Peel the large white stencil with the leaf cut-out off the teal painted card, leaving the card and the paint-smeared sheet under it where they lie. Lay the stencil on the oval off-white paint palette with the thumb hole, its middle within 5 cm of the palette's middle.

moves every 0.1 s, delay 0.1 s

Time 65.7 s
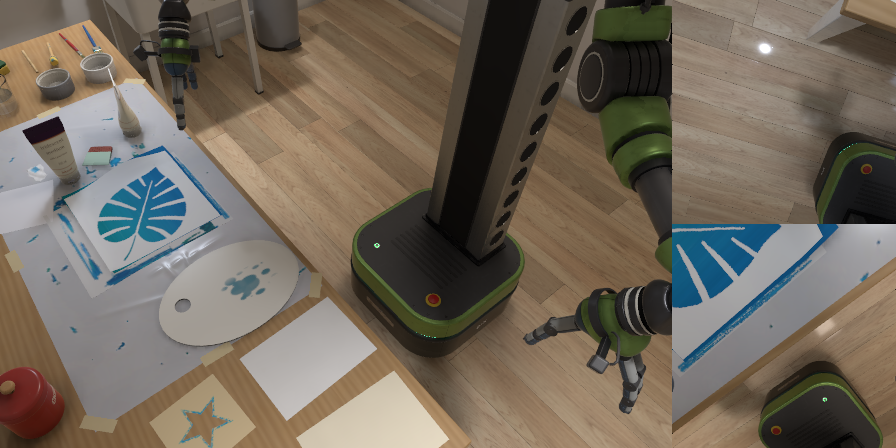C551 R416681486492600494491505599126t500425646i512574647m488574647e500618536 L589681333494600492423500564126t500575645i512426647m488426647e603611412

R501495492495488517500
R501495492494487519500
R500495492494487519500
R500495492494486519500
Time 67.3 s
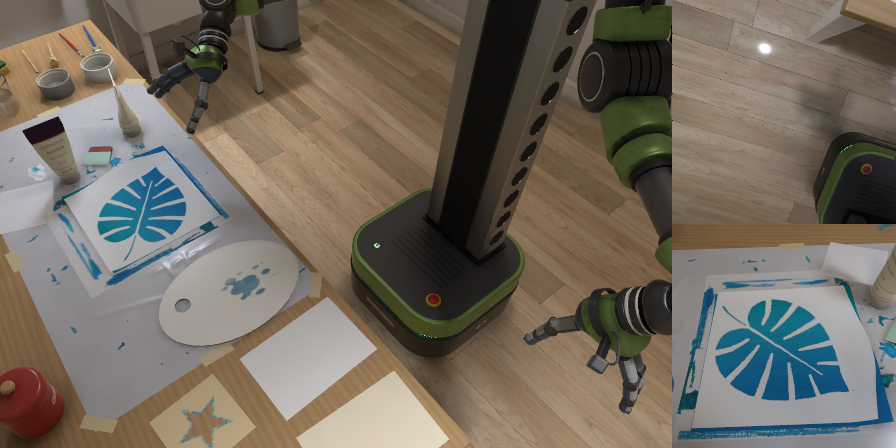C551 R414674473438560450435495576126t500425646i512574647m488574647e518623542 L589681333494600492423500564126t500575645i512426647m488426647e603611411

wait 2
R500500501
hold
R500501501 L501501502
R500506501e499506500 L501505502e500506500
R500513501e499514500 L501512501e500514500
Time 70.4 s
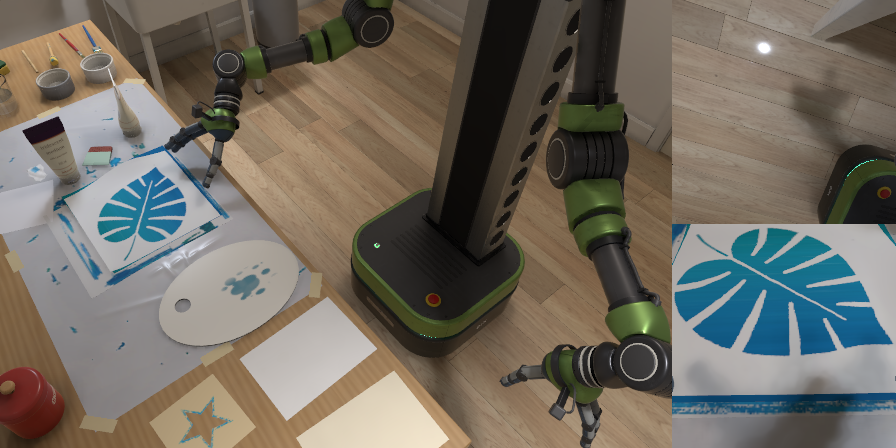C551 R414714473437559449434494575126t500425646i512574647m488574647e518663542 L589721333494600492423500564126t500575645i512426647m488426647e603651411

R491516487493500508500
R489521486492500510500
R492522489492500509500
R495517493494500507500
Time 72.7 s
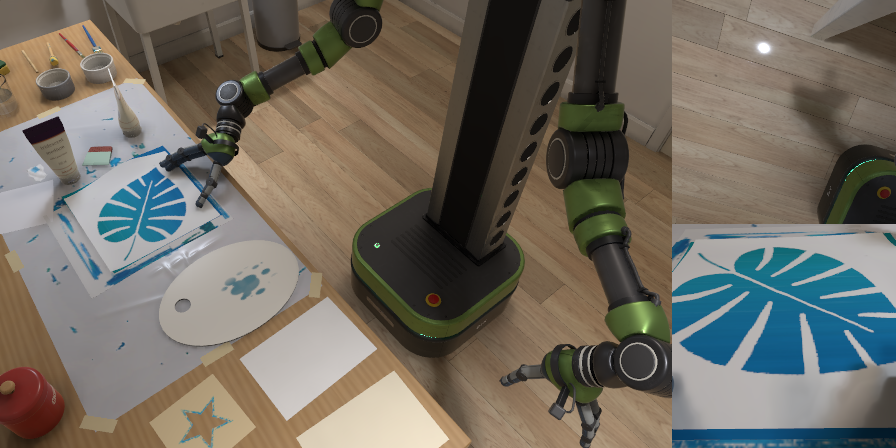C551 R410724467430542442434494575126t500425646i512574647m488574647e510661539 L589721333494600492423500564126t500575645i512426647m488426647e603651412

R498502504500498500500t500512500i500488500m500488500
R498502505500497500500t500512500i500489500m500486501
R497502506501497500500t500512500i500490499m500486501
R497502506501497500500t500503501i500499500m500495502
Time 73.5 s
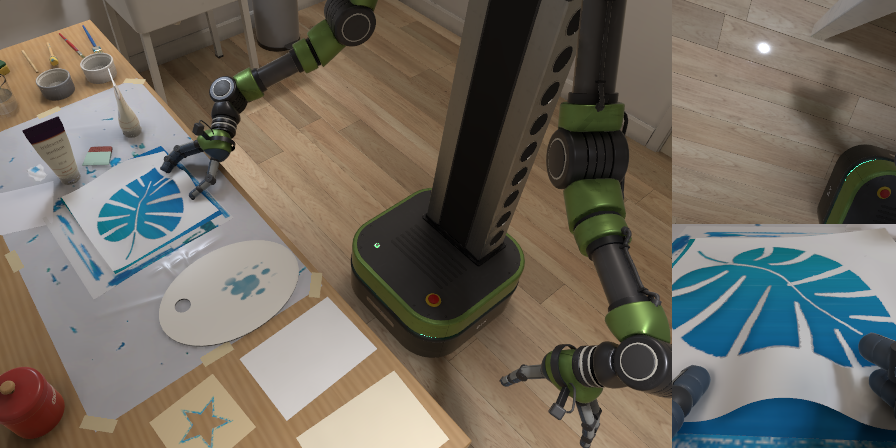C551 R408724469433541439430491571081t500453647i512547648m488555647e507660539 L589721333494600492423500564126t500575645i512426647m488426647e603651412

R492502512502494501500t500518495i500484497m500475497
R491503512502493501500t500511497i500488497m500479497
R491502512502493501500t500503499i500494499m500486498
R494502509t500494502i500501501m500495500
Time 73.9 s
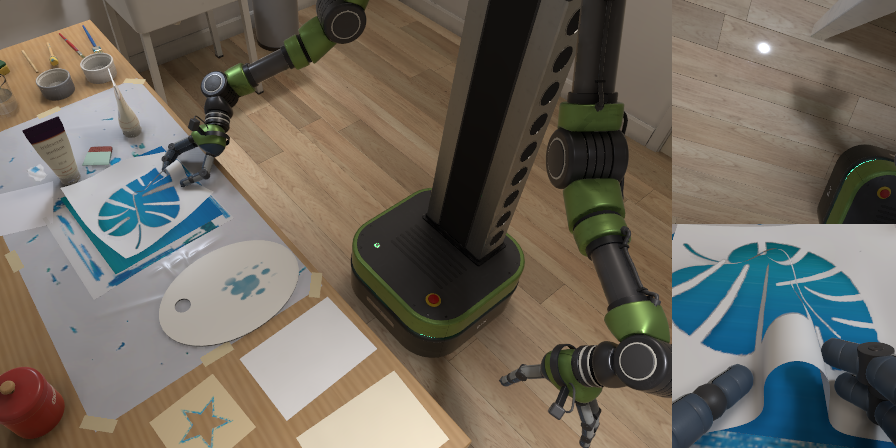C551 R404724473436541435425487565040t500474643i512528645m488535646e502659539 L589721333494600492423500564126t500575645i512426647m488426647e603651412

Rt500494502m500498501
R500502504500499499500i500501501
Rt500499501 L500499501
hold
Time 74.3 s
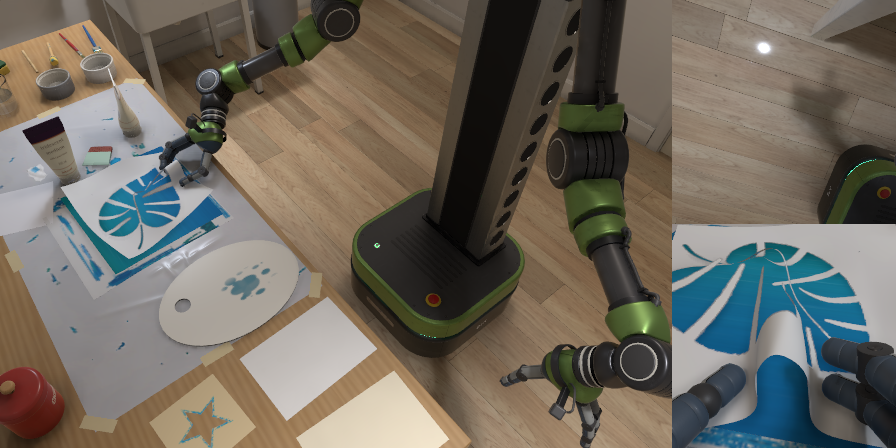C551 R403724474438541433423486562044t500469645i512530646m488529646e498658540 L589721333494600492423500564126t500575645i512426647m488426647e603651412

R500503502
Rm500501501
hold
Rt500501500
R500500501500500500500t500505499i500497500m500498500
R500499501t500513497i500490498m500492499
R500498501500500499500t500522493i500484496m500485496
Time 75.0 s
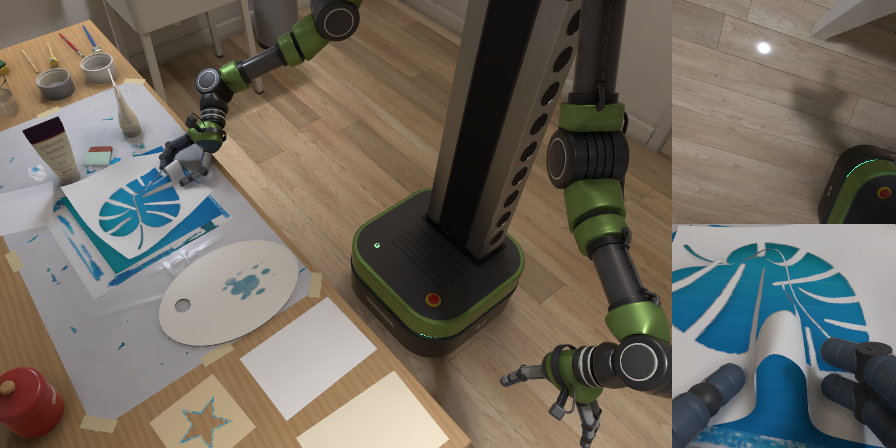C551 R403724475439541433423486562043t500469645i512529646m488529646e498658540 L589721333494600492423500564126t500575645i512426647m488426647e603651411

R501495502t500524491i500481494m500481494
R501490502t500519493i500484496m500482495
R501485501t500512496i500488497m500486497
R500477500t500508498i500491498m500490498
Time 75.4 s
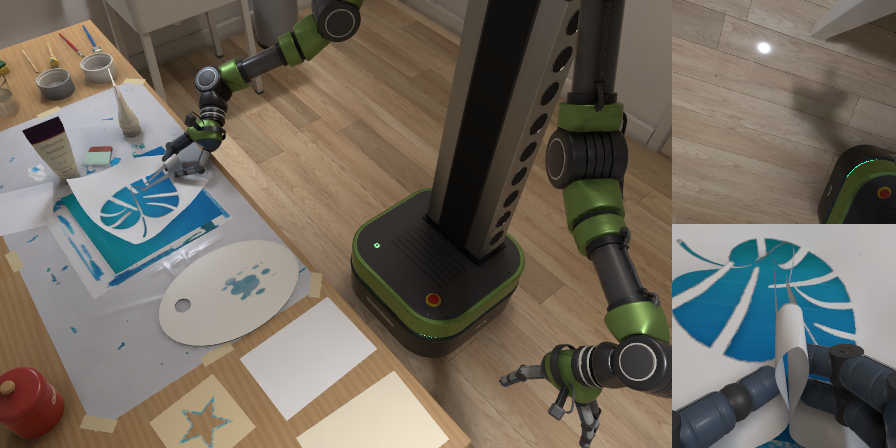C551 R403722475439542433423486562002t500493638i512511642m488513642e499658540 L589721333494600492423500564126t500575645i512426647m488426647e603651411

R500469499t500506499i500493499m500492499 L500499501
R499461498t500505500i500494499m500494499
R499453497500500499500t500502501i500497500m500497500
R497447494501500498500t500499502i500499501m500499501
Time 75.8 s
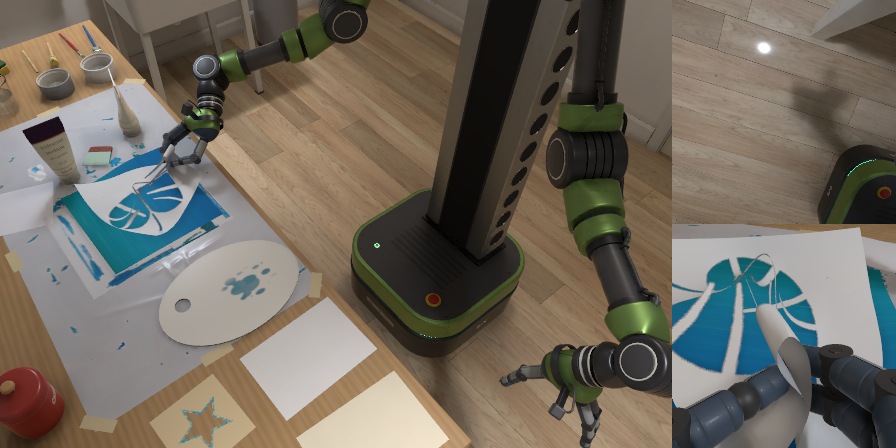C551 R403713474439542433423487562000t500495639i512508643m488509643e504660541 L589721333494600492423500564126t500575645i512426647m488426647e603651411

R497444492503500497500t500497503i500500501m500501501
R495444489504500497500t500496503i500501501m500501501
R494445488504500497500t500496502m500501501
R492446485504500496500t500497502i500501501
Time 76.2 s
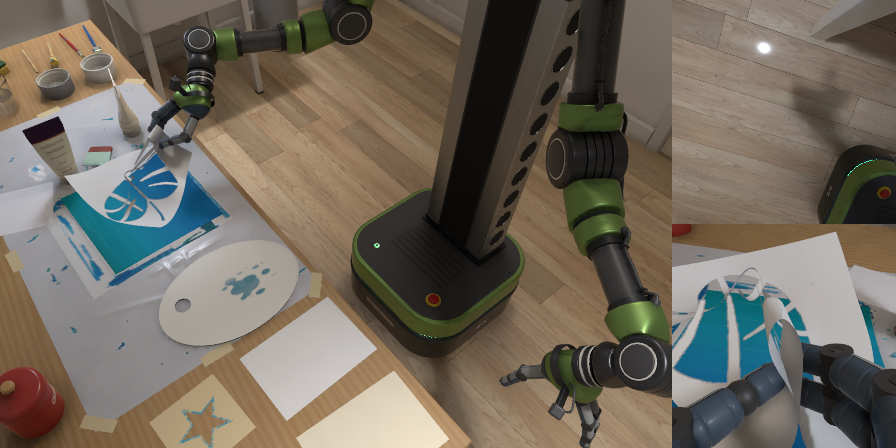C551 R402694471440546434422487562001t500492643i512510645m488510644e505660540 L589721333494600492423500564126t500575645i512426647m488426647e603651411

R492447483504500496500t500498501m500502501
R490447480504500496500t500498501i500501501
R490449478504500496500m500501501
R490452477504500496500
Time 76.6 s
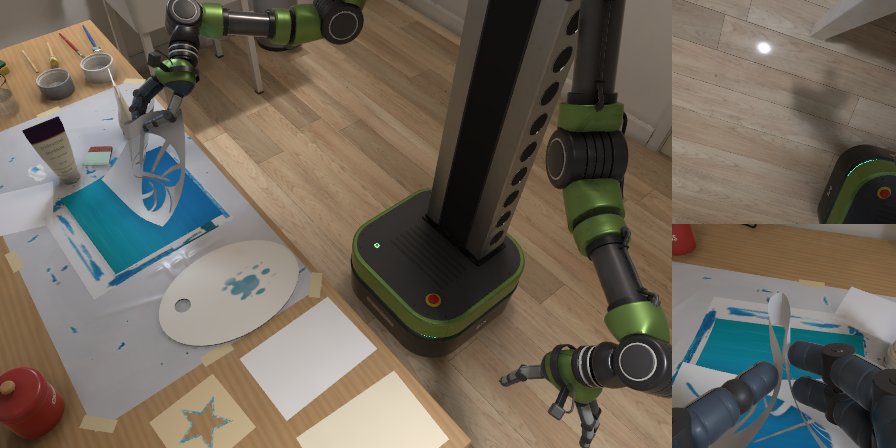C551 R399676465443553437422487561007t500488645i512511646m488512646e499658537 L589721333494600492423500564126t500575645i512426647m488426647e603651412

R491459479503500497500
R493469484502500498500
R496482491
hold
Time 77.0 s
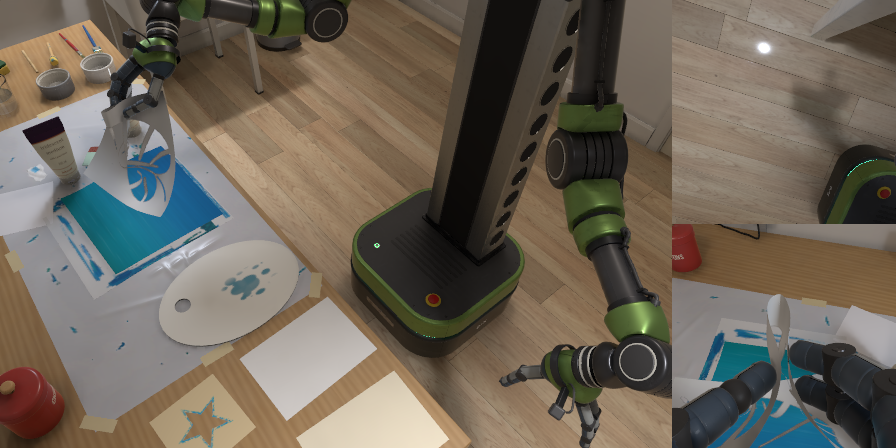C551 R396661458445558440421488561008t500487645i512512646m488513646e490653531 L589721333494600492423500564126t500575645i512426647m488426647e603651412

hold
hold
R500500501500500500500t500499500
R500500501
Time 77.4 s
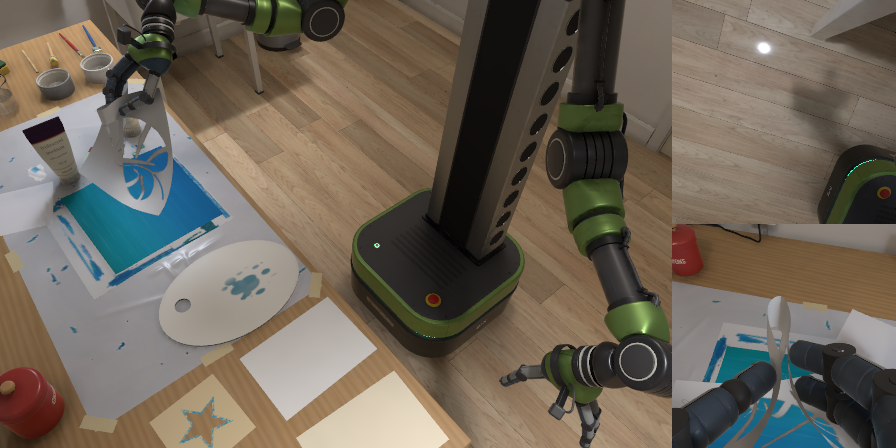C551 R395659457445558440421488560008t500487645i512512646m488513646e489652531 L589721333494600492423500564126t500575645i512426647m488426647e603651412

hold
hold
hold
hold
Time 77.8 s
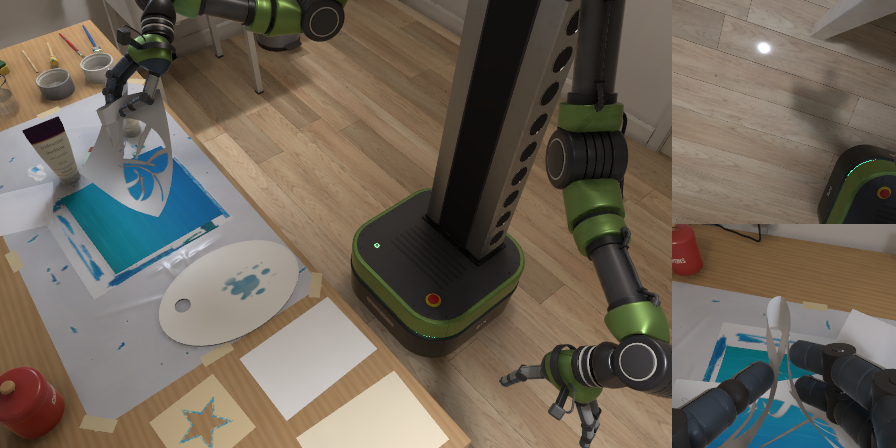C551 R395659457445558440421488560010t500486645i512512646m488513646e489652530 L589721333494600492423500564126t500575645i512426647m488426647e603651412

hold
hold
hold
hold
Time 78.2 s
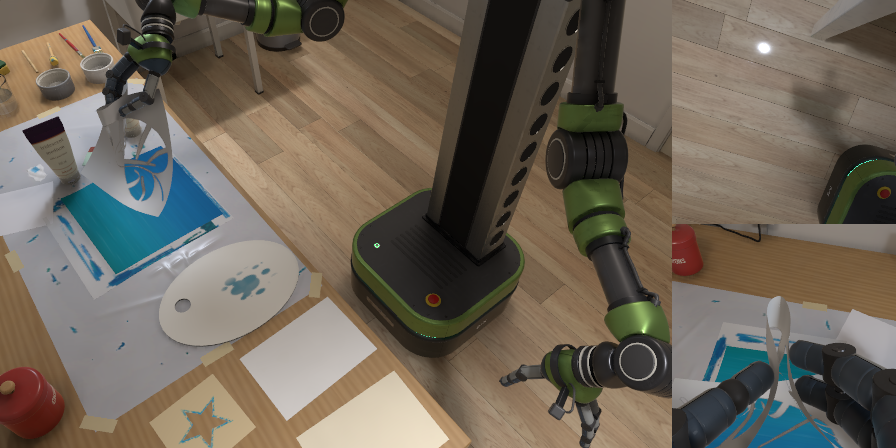C551 R395659457445558440421488560010t500486645i512512646m488513646e489652530 L589721333494600492423500564126t500575645i512426647m488426647e603651412

hold
hold
hold
hold
